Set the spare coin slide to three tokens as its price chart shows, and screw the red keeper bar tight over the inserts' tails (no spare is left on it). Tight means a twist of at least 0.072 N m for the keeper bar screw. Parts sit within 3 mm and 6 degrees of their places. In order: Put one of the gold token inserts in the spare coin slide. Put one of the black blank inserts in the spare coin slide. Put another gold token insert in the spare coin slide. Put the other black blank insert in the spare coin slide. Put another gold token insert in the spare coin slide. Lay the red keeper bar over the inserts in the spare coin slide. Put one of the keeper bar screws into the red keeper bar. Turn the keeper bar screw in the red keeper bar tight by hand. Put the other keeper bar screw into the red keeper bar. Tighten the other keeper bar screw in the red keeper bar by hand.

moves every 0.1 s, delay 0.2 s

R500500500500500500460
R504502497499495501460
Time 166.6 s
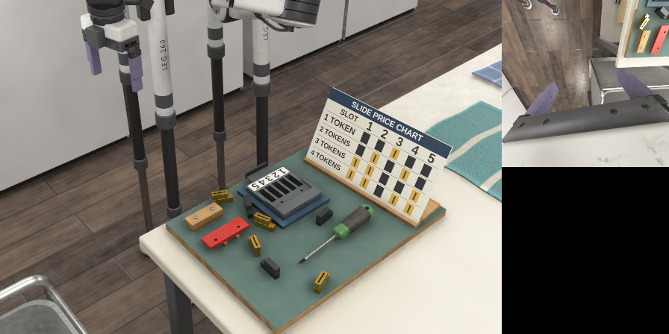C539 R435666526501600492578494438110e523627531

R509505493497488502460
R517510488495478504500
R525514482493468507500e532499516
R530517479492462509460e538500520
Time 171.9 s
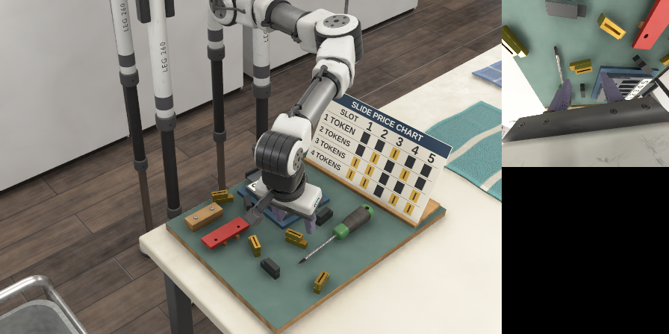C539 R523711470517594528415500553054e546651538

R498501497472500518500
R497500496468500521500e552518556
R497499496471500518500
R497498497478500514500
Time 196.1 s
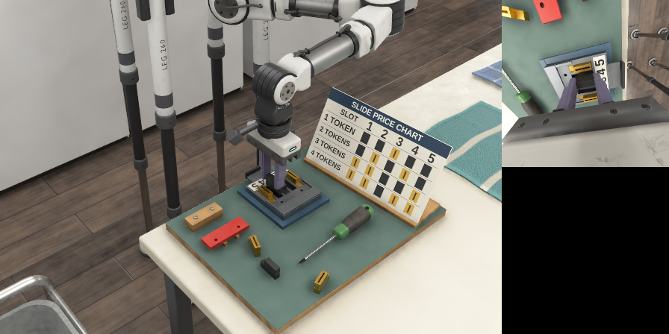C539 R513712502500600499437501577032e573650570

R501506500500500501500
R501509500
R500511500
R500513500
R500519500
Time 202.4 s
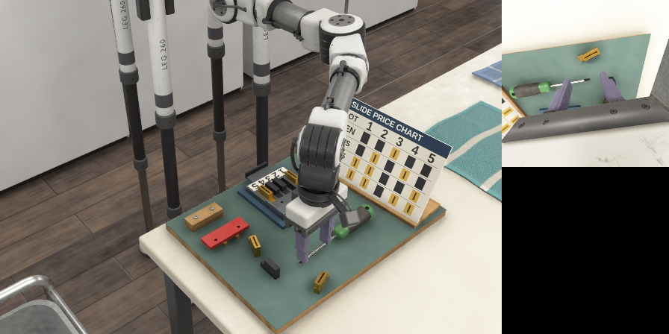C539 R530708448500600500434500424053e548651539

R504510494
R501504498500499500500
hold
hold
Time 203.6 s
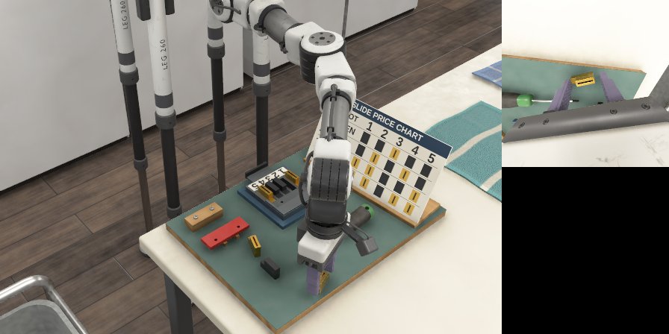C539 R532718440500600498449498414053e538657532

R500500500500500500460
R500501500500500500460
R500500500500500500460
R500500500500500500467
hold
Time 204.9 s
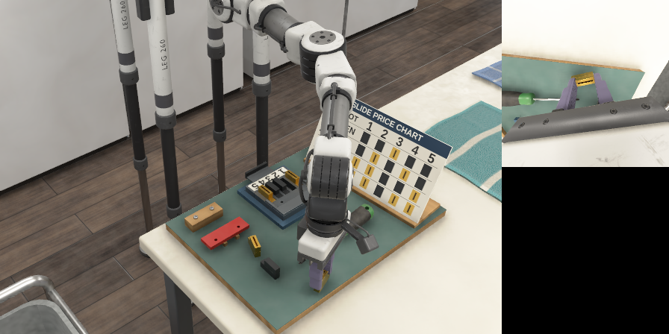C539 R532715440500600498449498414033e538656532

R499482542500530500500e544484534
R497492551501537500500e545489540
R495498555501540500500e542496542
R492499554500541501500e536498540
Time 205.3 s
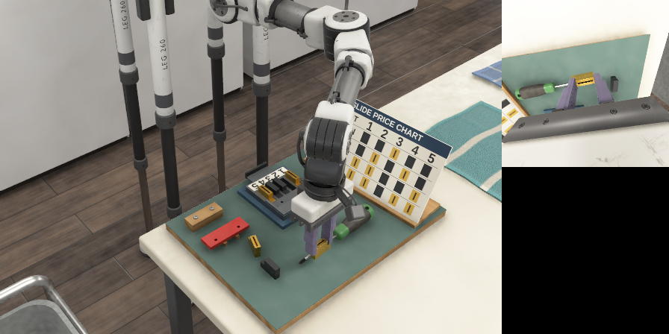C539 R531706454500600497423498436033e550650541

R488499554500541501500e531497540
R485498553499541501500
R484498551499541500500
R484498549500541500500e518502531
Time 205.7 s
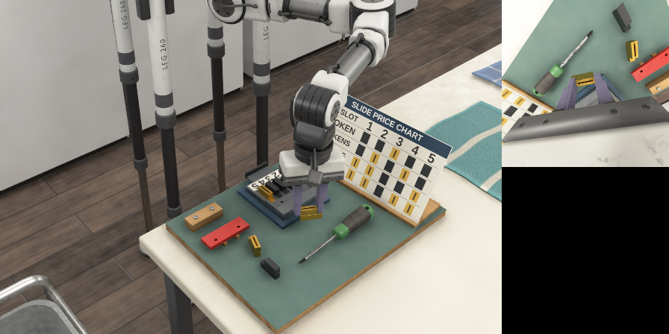C539 R528706476499600496401498490033e566648558

R487499547501541499500e514500527
R490499544502540498500e511500523
R493503539503537498500e508503518
R494509533503532499500e507504516
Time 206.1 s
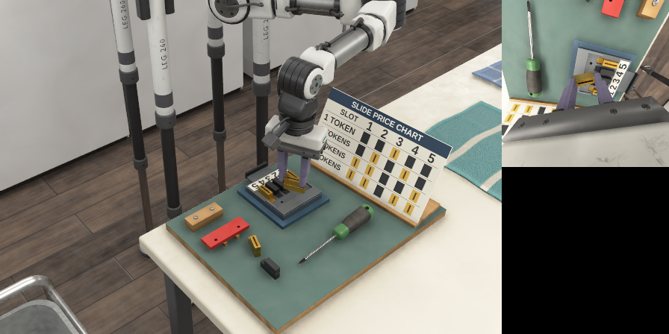C539 R522705497498600497412500547033e574649572

R497514520502520499500e505507510
R499516508e502507503
R500512501
R500505499500500500500
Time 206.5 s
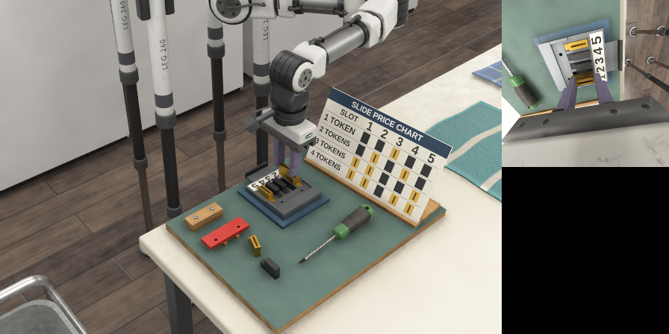C539 R520709508500600500436500577033e577650578

hold
R499499500
hold
hold
R500503500
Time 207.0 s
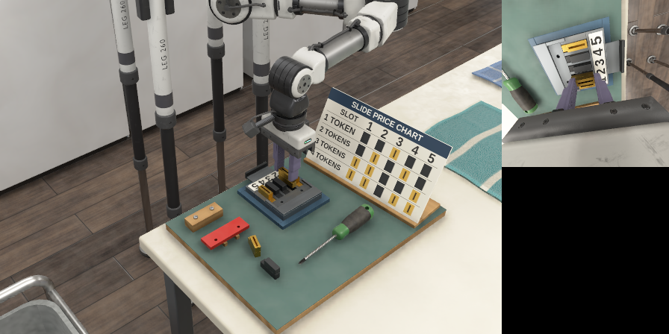C539 R520711508500600500436500577033e577652578

R501506500499501501500
R500509500
R500510500
R500513500
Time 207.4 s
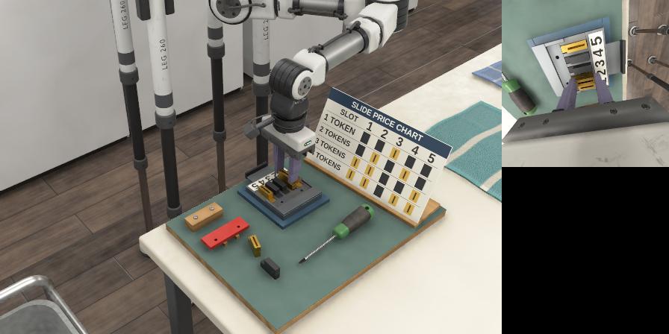C539 R520713508499600499437500577033e577653579

R500518501
R500520501
R500521501
R500518500
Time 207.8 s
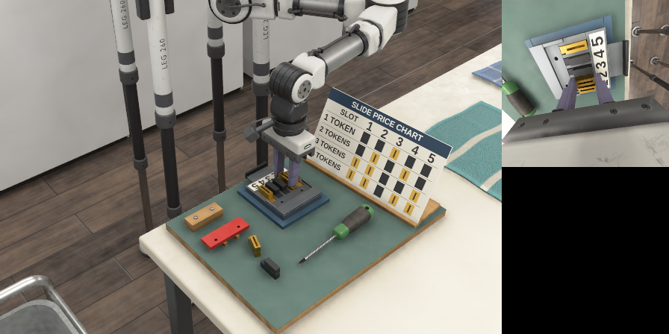C539 R520716508500600498437501577033e577655579

hold
hold
R500507500
R500501500501500500513
R500500500
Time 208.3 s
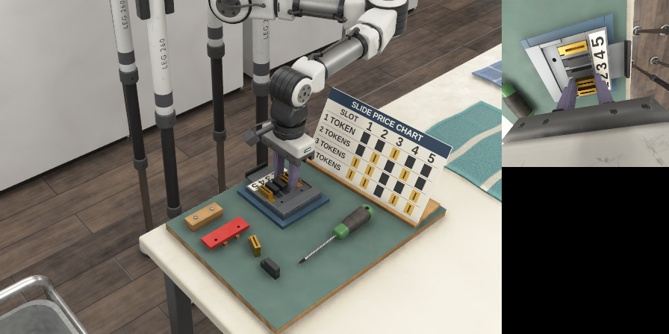C539 R520717508499600499437501577033e577656579

hold
hold
hold
hold
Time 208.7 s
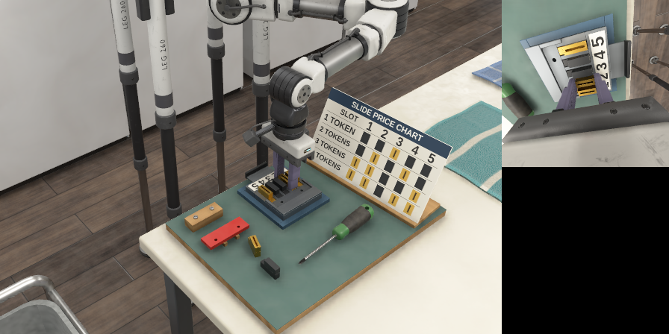C539 R520717508500600499437500577033e577656579

R500498500
R499489499500499500500e500492500
R497481496499495500540e498487497
R488482486497482500540e494488487
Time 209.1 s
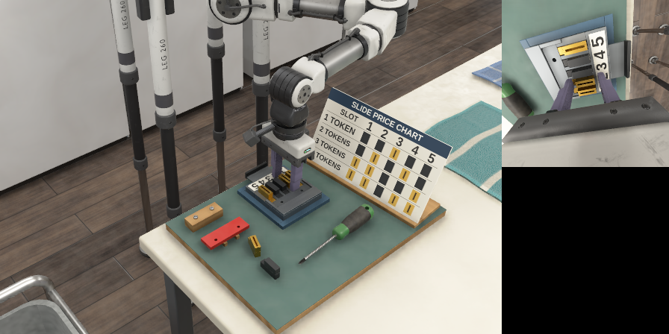C539 R520717508499600500437500577046e577656578

R479488475495469500540e489491476
R474494468495462501536e485493469
R472498467496460502500
R471500467497458503500
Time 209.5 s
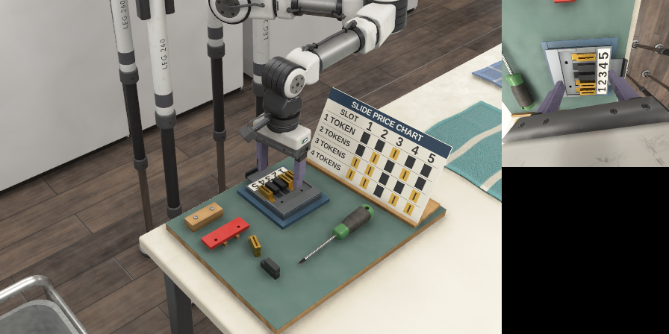C539 R515710502500600495420503559089e575651573

R471500468499458503500e476498464
R472500468501458503500e473496464
R472499469503458503500
R472500470504460502500
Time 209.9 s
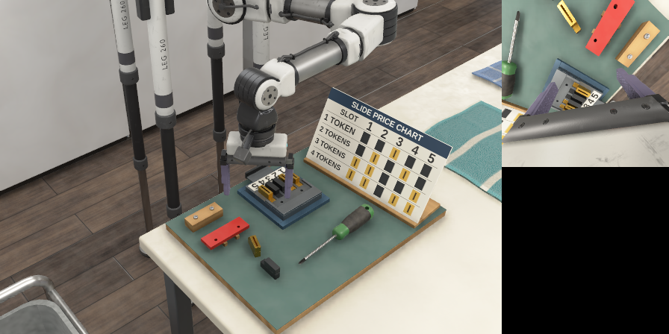C539 R503709488501600492400501503110e566650558

R475503473505463501500
R482508482504474501500e477502479
R490512490502486501500
R497509496500494500500
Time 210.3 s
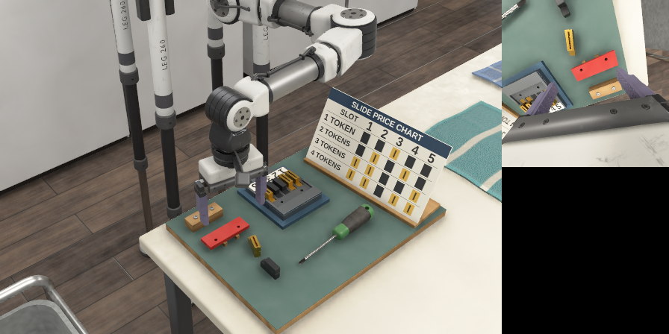C539 R492710475501600499415500447110e552651543

hold
hold
hold
R500506500
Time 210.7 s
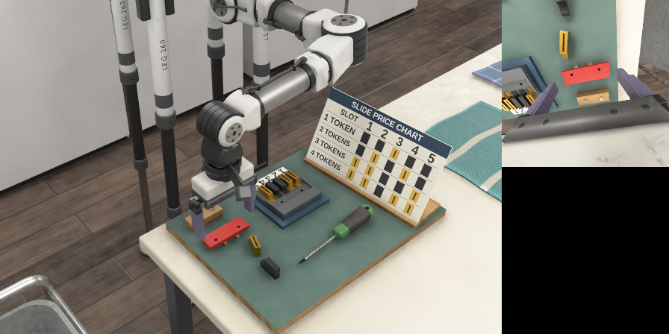C539 R489713473500600501423501436110e549652540

R499513499500501501500
R499515499
R500513500
hold
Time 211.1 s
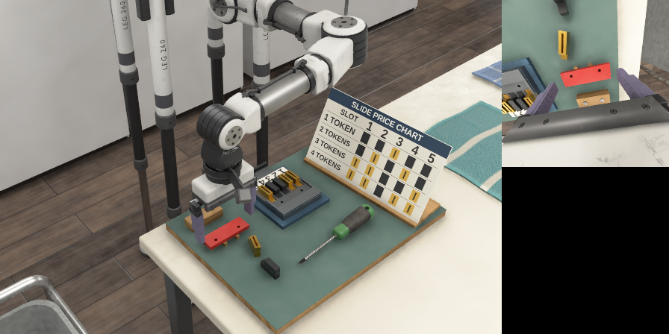C539 R489716473500600501423500436110e549653540

R500503500
hold
R500500500500500500460
R500500500500500500460
R500500500500500500460
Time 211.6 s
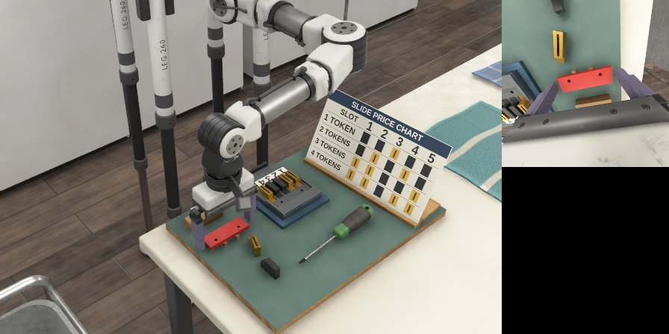C539 R489719473500600500423500437110e549655540

R500500500
hold
R500500500500500500460
R500500500499500500490
R500500500500500500490
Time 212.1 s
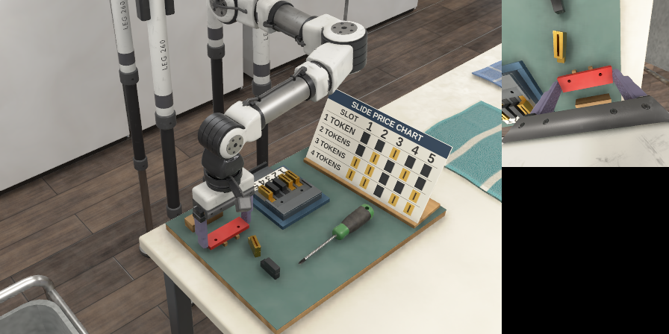C539 R489719473500600500423500437095e549655540

R500500500500500500490
hold
hold
hold
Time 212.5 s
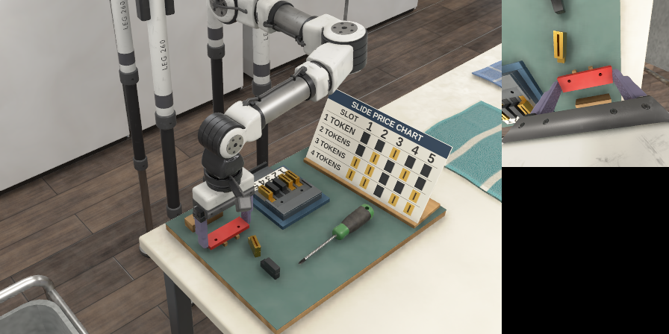C539 R489719473500600500423500437095e549655540

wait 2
R500490500
R503480502
R514477510498500500500e514484513
R527480519497500499500
R537486526497500499500
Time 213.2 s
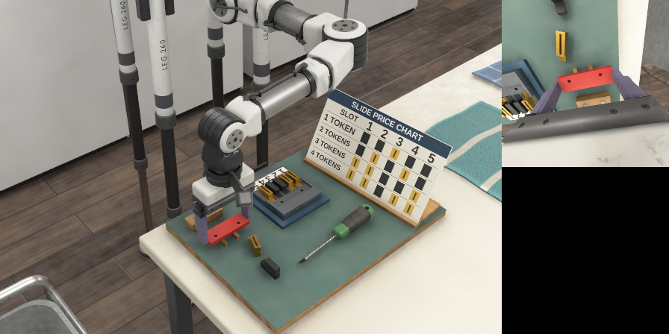C539 R489715473500600500423500437095e550654540

R540492530498500500500
R542496532e533497542
R542497532502500500500e528495541
R540499531504500500500e522498536
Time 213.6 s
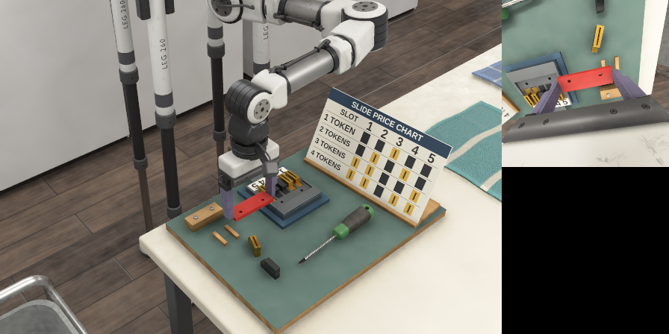C539 R503709483501600495423497437095e563650554

R535503528505500501500e518501532
R522511518
R509515508
R501511501
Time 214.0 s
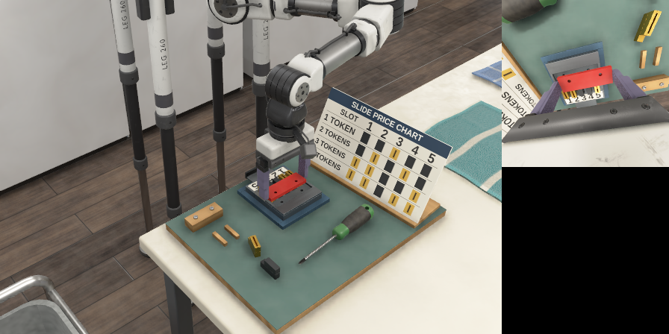C539 R520709496500600499423499437095e573649570

R500504500
hold
hold
R499501500
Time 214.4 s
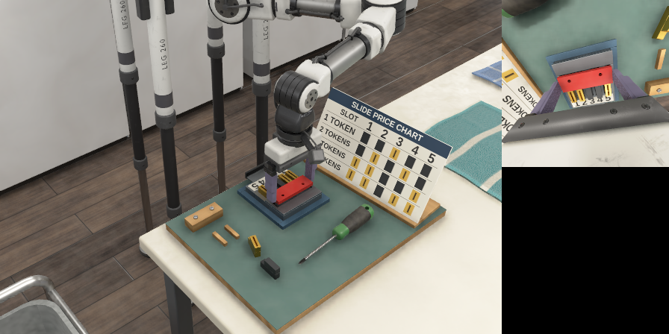C539 R522713498500600500422500437095e574651572

R498503501500499499500
R498505501
R499506501
R500506500
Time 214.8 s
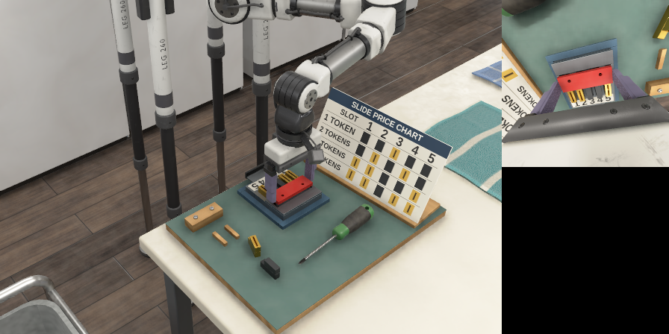C539 R522714498500600500423500436095e574651572

R500505500
hold
R500502500
hold
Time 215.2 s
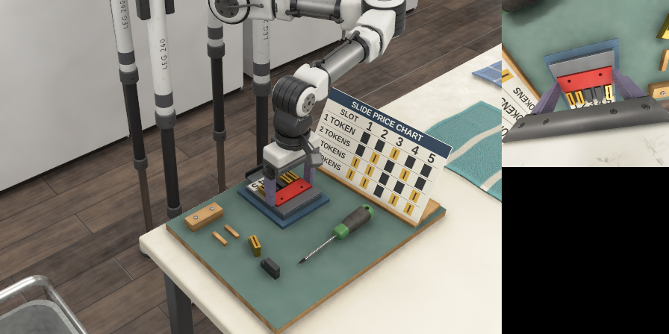C539 R522716498500600500423500436095e574653572

hold
R500501500
R500500500500500500511
hold
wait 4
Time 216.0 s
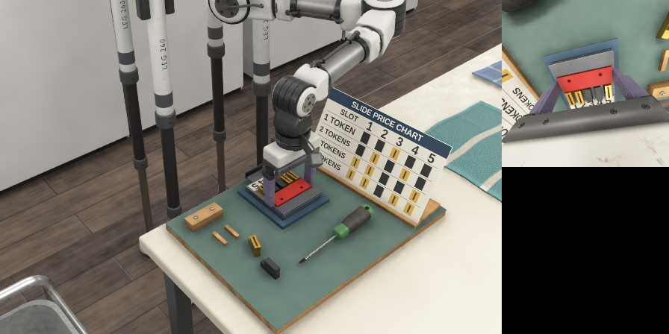C539 R521716498500600500423500436106e574653572

R500498500500500500460
R498488499500500500460
R493479498499498500460
R474482492498492500500e490488483
R455491487497487500460e482488470
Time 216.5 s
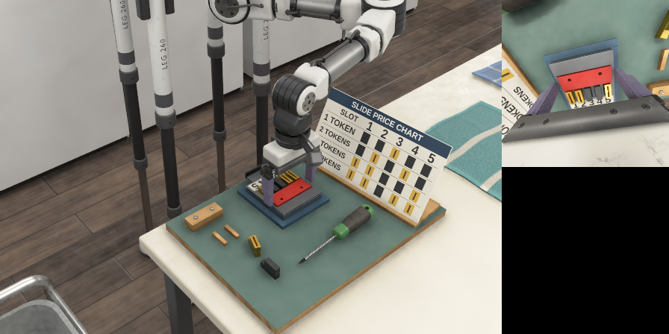C539 R521714498500600500423500436106e574652572

R444498484497484500460
R442501484499483500460
R443502485502483501460
R447503487503484501460e465501460
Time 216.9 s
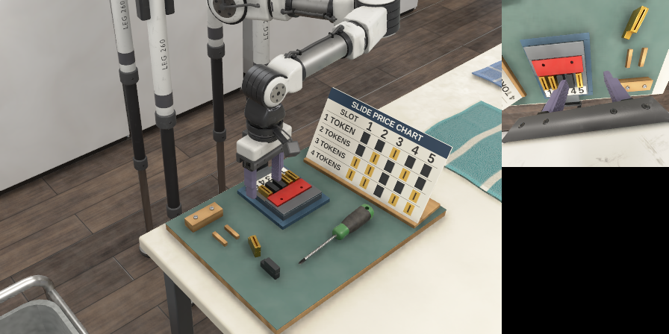C539 R505709494501600496435498424066e568648561

R462509491503489500473e473501472
R479513495502494500500e484505484
R492510498e494504494
Re499501499
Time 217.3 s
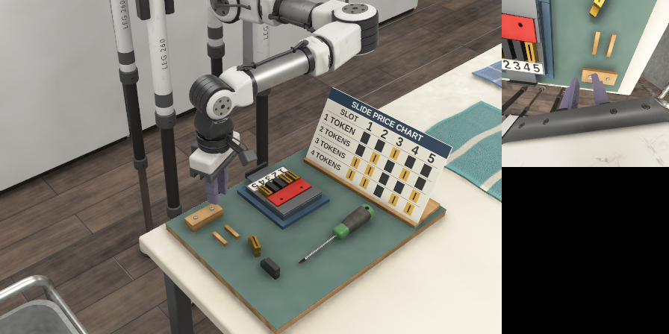C539 R484711488501600500453501412019e554648544

hold
hold
R500505500
R500510501499500501500
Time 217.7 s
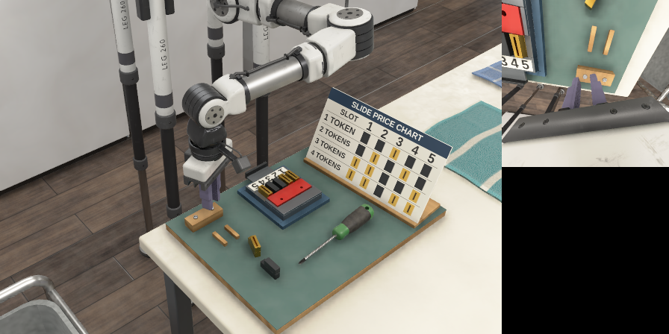C539 R482713488501600501454501411019e552649543

R500511501
R501508500499500500500
R500505500
hold
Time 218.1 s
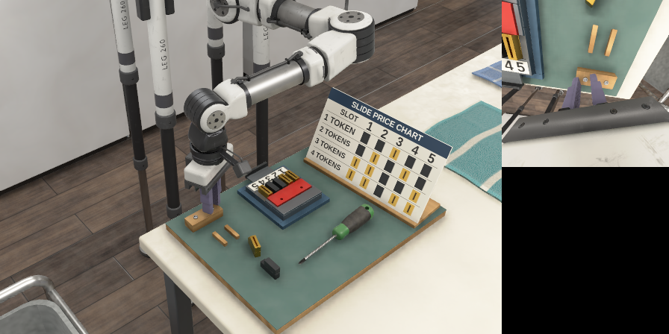C539 R482717488500600500454500411019e553651543

hold
R500501500500500500481
hold
hold
hold
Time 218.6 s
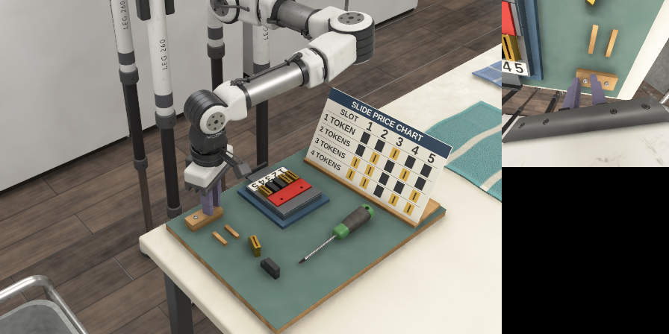C539 R482718488500600500454500411018e553652543

hold
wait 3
R500489500
R504479500499498500500
R520476504496488500500e515483517
